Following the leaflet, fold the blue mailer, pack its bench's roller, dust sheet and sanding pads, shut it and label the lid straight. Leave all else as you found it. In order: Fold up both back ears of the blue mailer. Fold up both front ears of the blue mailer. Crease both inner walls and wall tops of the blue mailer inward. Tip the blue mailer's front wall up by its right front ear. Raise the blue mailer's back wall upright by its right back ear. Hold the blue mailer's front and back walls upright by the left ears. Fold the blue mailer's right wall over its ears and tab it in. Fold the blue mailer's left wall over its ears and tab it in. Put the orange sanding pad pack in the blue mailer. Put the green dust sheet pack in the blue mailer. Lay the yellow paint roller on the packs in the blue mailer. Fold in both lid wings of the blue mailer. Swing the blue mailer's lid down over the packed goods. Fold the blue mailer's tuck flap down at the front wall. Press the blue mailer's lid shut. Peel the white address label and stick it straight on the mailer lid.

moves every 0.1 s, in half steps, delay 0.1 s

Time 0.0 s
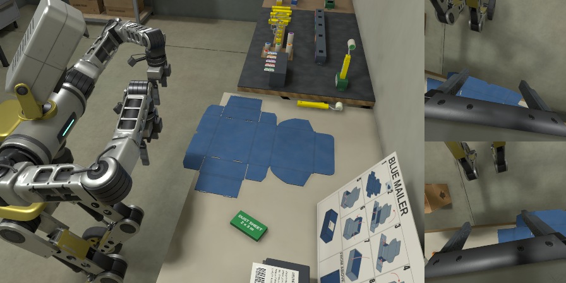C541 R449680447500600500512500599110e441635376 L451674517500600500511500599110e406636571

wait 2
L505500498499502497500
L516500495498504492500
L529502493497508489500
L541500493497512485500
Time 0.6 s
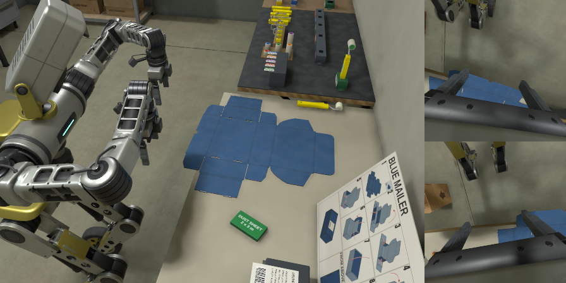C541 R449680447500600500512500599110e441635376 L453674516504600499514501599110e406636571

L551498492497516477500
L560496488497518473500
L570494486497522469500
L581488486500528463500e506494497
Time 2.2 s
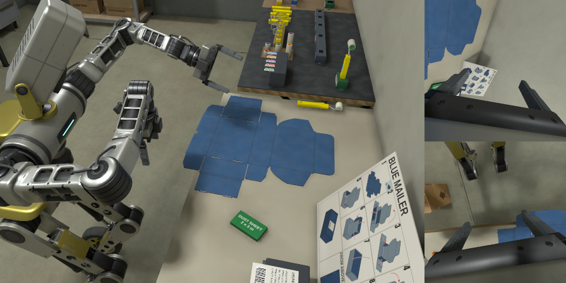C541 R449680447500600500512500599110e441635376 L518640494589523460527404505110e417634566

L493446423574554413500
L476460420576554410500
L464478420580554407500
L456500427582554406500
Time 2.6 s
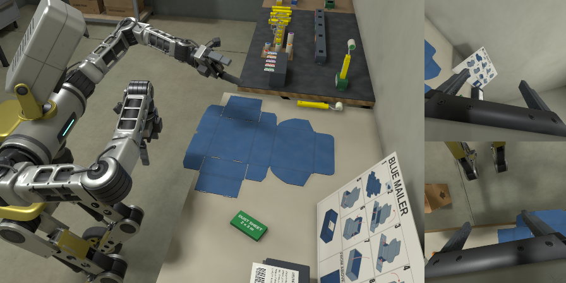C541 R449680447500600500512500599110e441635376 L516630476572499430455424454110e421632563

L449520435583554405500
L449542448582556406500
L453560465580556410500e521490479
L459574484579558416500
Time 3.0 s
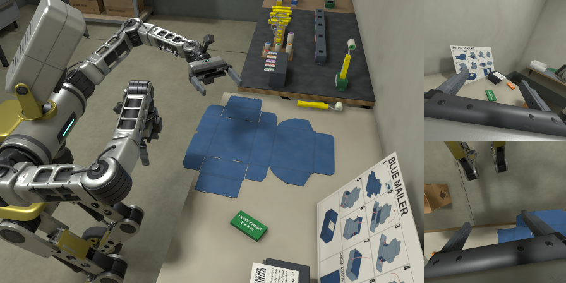C541 R449680447500600500512500599110e441635376 L505636463539512409408508462110e426631559

L464580503578560422500
L474586522574560429500
L485586540571558439500
L491582552568556449500
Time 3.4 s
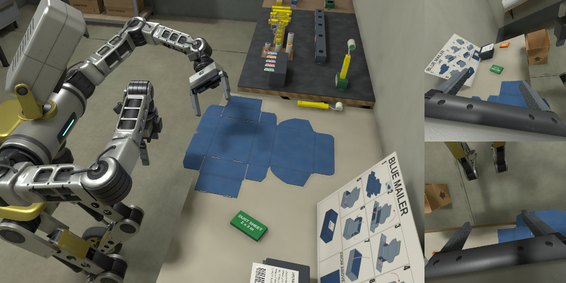C541 R449680447500600500512500599110e441635376 L498654466515550415427564525110e431629554

L497572563565556458500
L501562572562552466500e518496480
L504552575558548475500
L505540576552544481500
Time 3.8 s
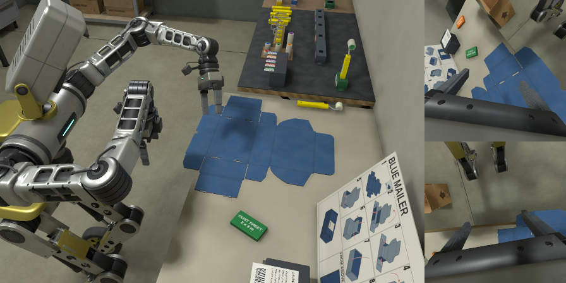C541 R449680447500600500512500599110e441635376 L498669480505583444469555578110e434627550

L507528573549538486500
L506518567543532492500e511496485
L503512559537528495500e511500488
L503508552531524499500e508498491
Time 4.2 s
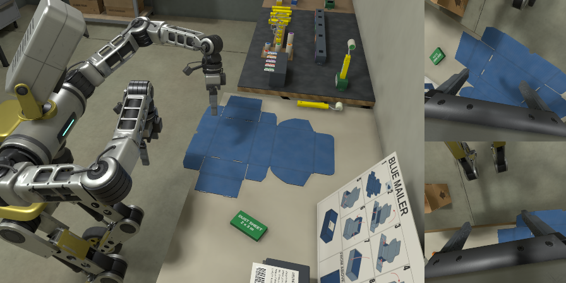C541 R449680447500600500512500599110e441635376 L499675496501597475498525597110e436626547

L503504540525518500500e505498491
L503500531519512499500
L502500522512508500500
L500498512506504501500
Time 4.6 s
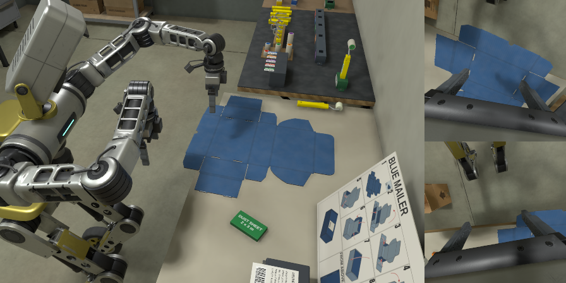C541 R449680447500600500512500599110e441635376 L500675504500600492510508599110e437625545

L500500504
hold
hold
B500500501
B500500506
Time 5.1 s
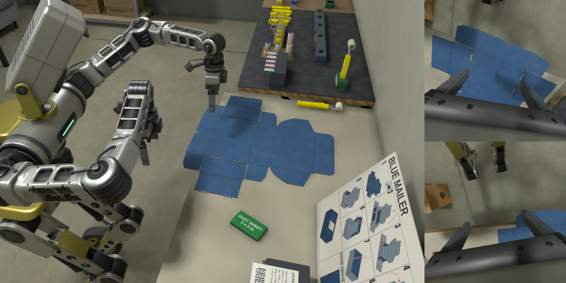C541 R449680447500600500512500599110e441635376 L500675505499600494512506599110e438625545

B500500514
B501500524
L499500502 B501500534
B501500543
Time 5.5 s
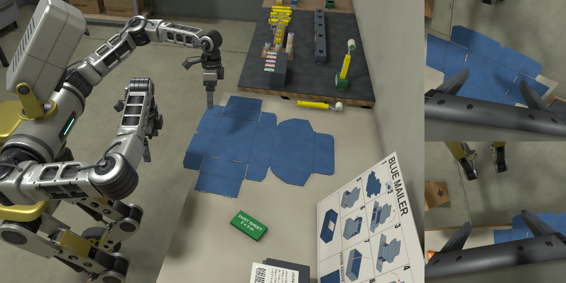C541 R450680452500600500506500600110e444635380 L497675513499600494506506600110e434625548

R499500502 B501500550
L499500502 B501500557
B501500564
R499500502 B501500569
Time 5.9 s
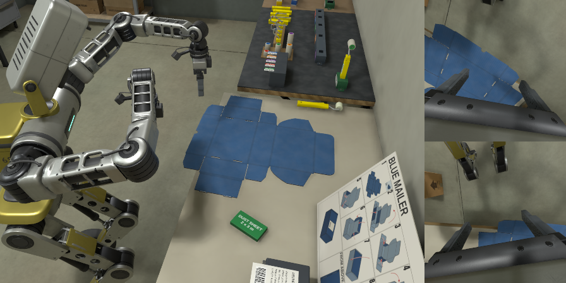C541 R448680466500600500490500599110e454635393 L485676534500600494490506599110e418625557

B502500573
B502500576
B502500579
L499500502 B502500579
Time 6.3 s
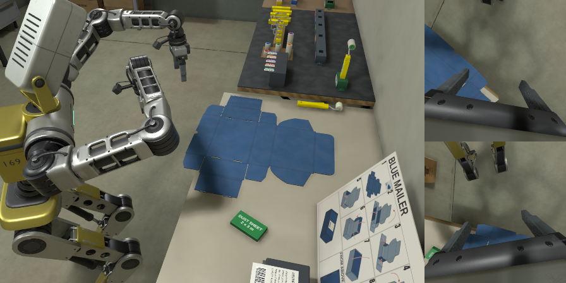C541 R443680485500600500467500595110e465635414 L463676559502600494467506594110e393625567

B502500578
L500500500 B501501576
B501501573
B501500569
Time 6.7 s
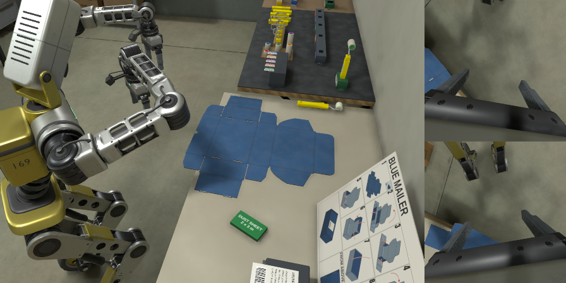C541 R433680503500600500446500584110e471635440 L434676580503600494446507584110e365625570

B502500564
B502500558
B501500551
L501500498 B500500543
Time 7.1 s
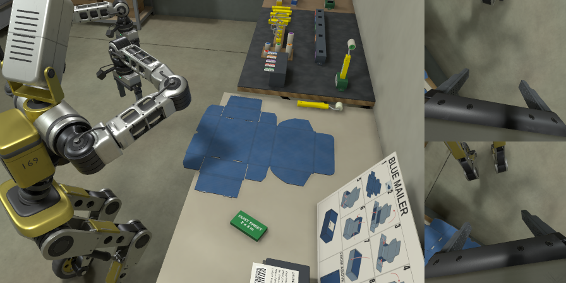C541 R422680515500600500431500572110e471635461 L408676591504600495431507572110e341625568

B500500534
L503500499 B501500524
R503500499 B501500515
L503500499
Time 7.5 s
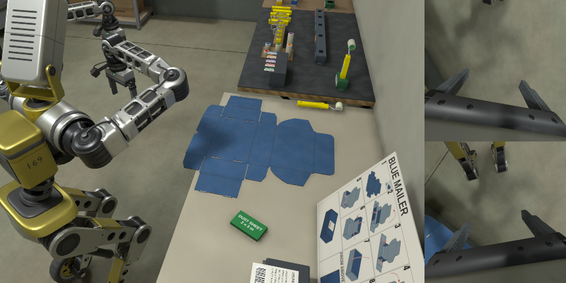C541 R415680520500600500424500565110e469635473 L395676594505600496424507565110e328625565

B506500501
B518500500
L503502504 B531500500
B542500500
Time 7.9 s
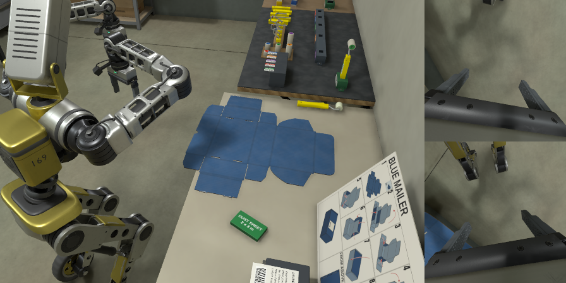C541 R418680524500600500424500565110e472635476 L398675598505600496424506564110e330625567

B550500501
B557500501
B561500501
B563500501
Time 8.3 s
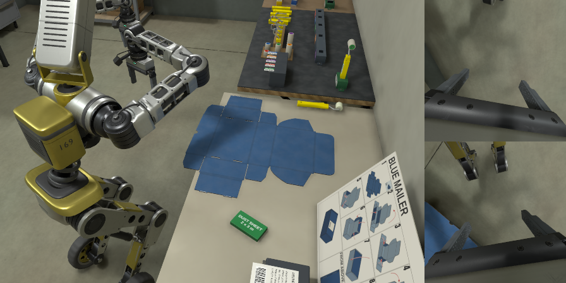C541 R433680542500600500424500565110e485635493 L413675616505600496424506564110e343625583

B561500501
B557500501
B550500501
B542500501
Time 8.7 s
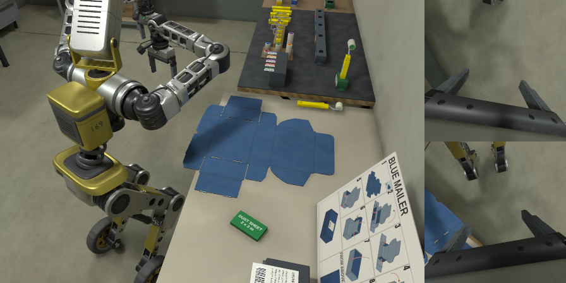C541 R450680562500600500423500564110e503635514 L429676636505600496423506564110e361625604

B531500500
B519500500
B508500500
B501500496
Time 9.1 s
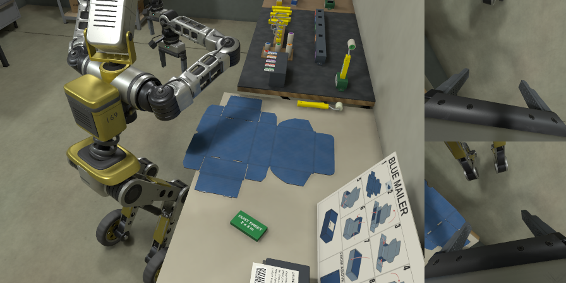C541 R458680572500600500423500564110e512635525 L437676646505600496423506564110e370625615

B499500488
B500500478
R503500499 L503500499 B501500470
B501500462
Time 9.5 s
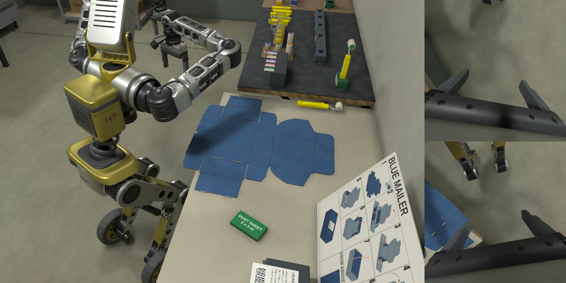C541 R461680569500600500426500568110e513635522 L444675644505600495426506567110e374625616

B501500454
L501500498500502500500 B502500447
B502500441
L502500501 B502500436
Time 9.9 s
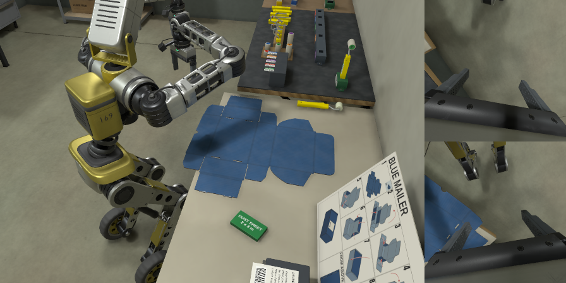C541 R471680561500600500437500578110e516635508 L465675638504600495438506578110e391625621

B501500431
B501500427
L501500498 B502500424
R501500498 B502500421
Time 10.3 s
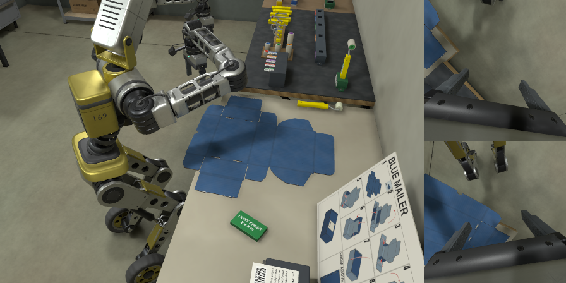C541 R483680547500600500456500590110e515635486 L494675623502600494457506590110e417625622

B502500420
B502500420
B502500421
B501499422
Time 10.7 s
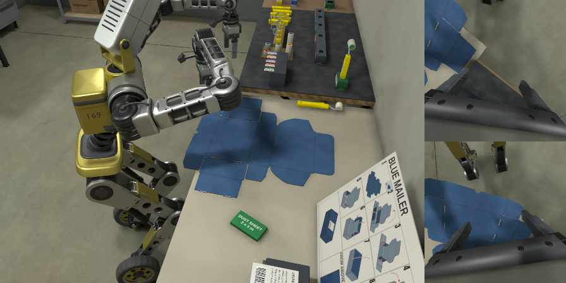C541 R493680528500600500479500598110e509635461 L522675599501600494480506598110e447625617

B501499425
B501500429
B502500434
R499500502 B502500439
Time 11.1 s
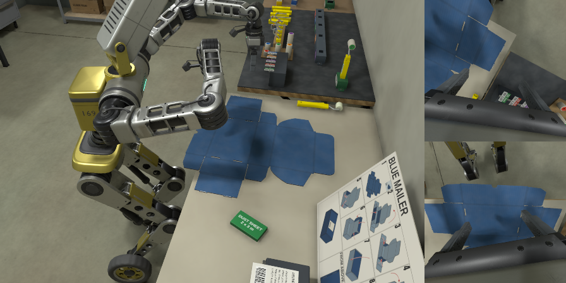C541 R497680508500600500502500600110e497635439 L542675571499600494503506600110e474625606

L500500500 B501500445
L499500502 B501500451
B501500459
R502500501 B501500467
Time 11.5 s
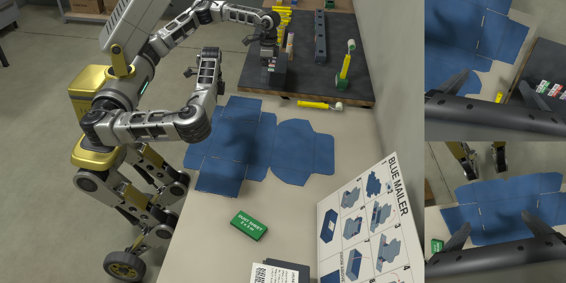C541 R498680494500600500518500598110e485635425 L552675549498600494519506598110e491625593

L499500502 B500500475
B500500483
R499500502 L501500503 B500500492
L501500503
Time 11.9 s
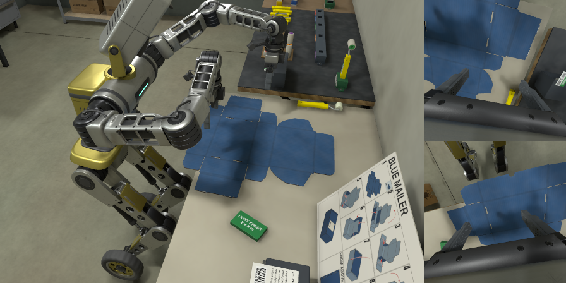C541 R497680488500600500525500597110e479635420 L555675539498600494526506596110e499625587

hold
hold
hold
R522510478500500500460 L500500500500500500460
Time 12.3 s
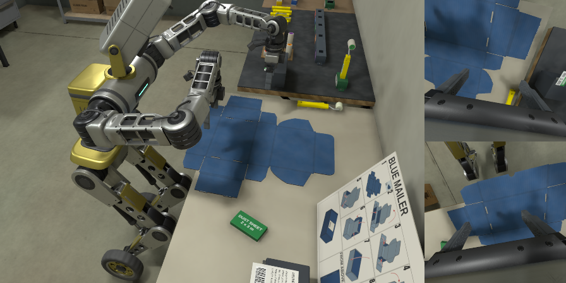C541 R497680489500600500525500597110e479635420 L555675540498600494526506596110e499625587

R543522455503500499460 L500500500500500500460
R559532439504500500464 L501500498500500500460
R570536429503502499500 L500504500500500500488
R573536426503502499500 L501528498
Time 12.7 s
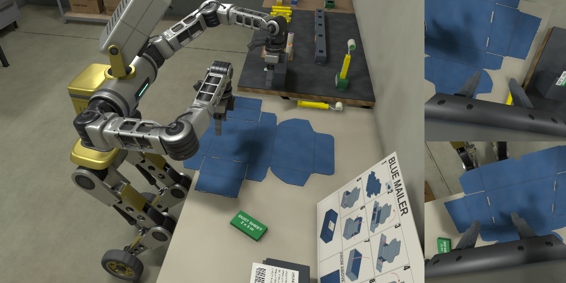C541 R507685478500600502525498597060e477639414 L555675540498600494526507596060e499625587

R573536426504500497500 L504558497
R573538426504500497500 L504580497
R571540427 L504592497
R562550438503500499500 L504594497
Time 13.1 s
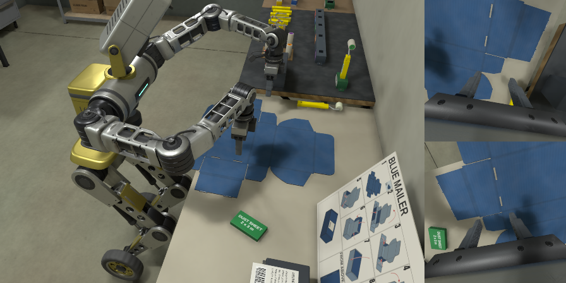C541 R524694462501600505526495596060e475646407 L556689539498600494526506596060e500630588

R549562449 L504588497e511528497
R529566468501502498500 L501574498e510522494
R511558488 L499556497501502498500
R503536499 L500534500
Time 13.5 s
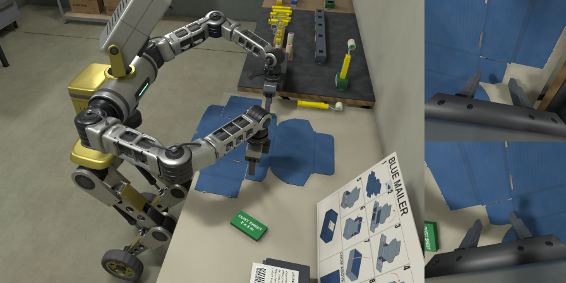C541 R533707453501600506527494596060e474653406 L556707538498600494526506596060e503637587

R502516501 L500514500
hold
hold
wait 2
R500518504 L498518503
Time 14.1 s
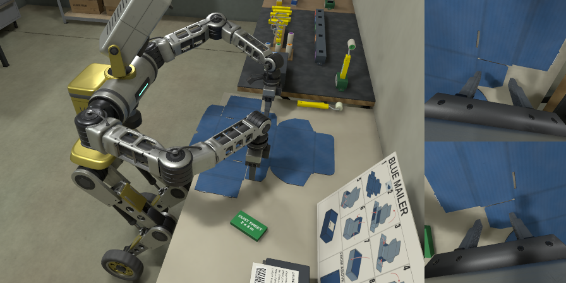C541 R533711453501600506527494596060e474655406 L556710538499600494527506596060e503638587

R498534508 L497534505
R500534509 L499534502
R501520507 L498522495
R502510508 L499510490
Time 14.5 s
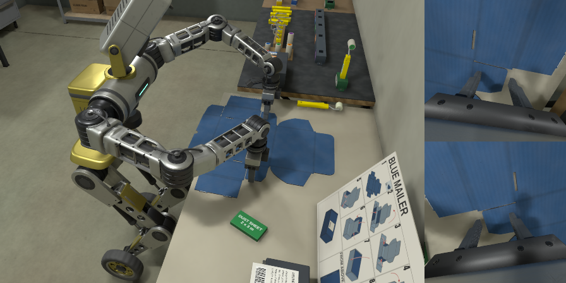C541 R533716454501600506526494596060e475658407 L556716539498600494526506596060e504641587

R503504511 L497506489
R503502511 L496504486
R503502511 L496504486
R503498506503498499500 L497500489495500502500
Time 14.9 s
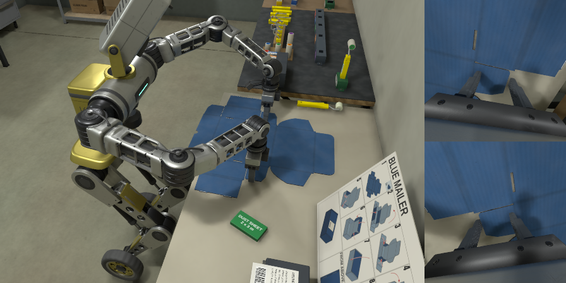C541 R533717456501600505527494596061e476658408 L555717538499600496526505596061e504641586

R502490505505498498500 L498492492492500502500
R502476505515500494500 L499478490484500505500
R501462510525500493500 L497462489475500507500
R503452515533500491500 L494452485468500507500
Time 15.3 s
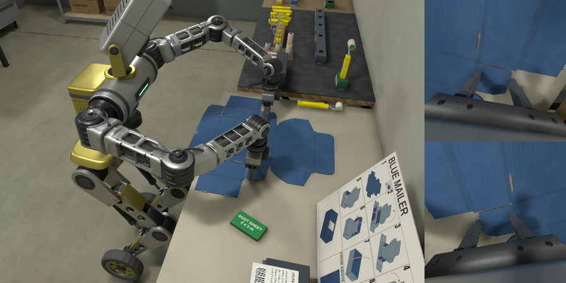C541 R533715456503600509526490596062e475658407 L555715537497600491526510596062e504641587

R504450521537500491500 L495450481463500509500
R505448528538498489500 L492448473462502511500
R507450536538498489500 L490450465462502511500e492506514
R510456544538500489500 L489456455462502511500e496504507
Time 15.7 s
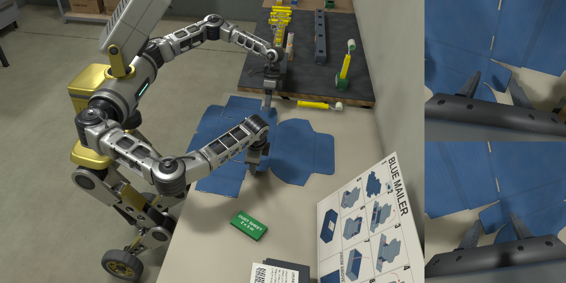C541 R534704458509594533525466591062e470659400 L555704535491594467524534591062e501642593

R513466551535500490500 L485466448465500510500
R515478559529498493500 L485480441470500508500
R516492562525498496500 L482492437475502509500
R516508562518500496500 L482510437483502506500
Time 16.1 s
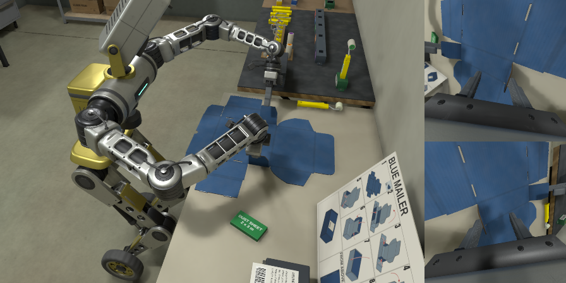C541 R537695468515583554521444580060e469661399 L552694525486583446522556580060e500643594

R517522560513500498500 L483524440489500503500
R516524557 L484524443
R512532548 L486532451497500501500
R509542533 L492542466
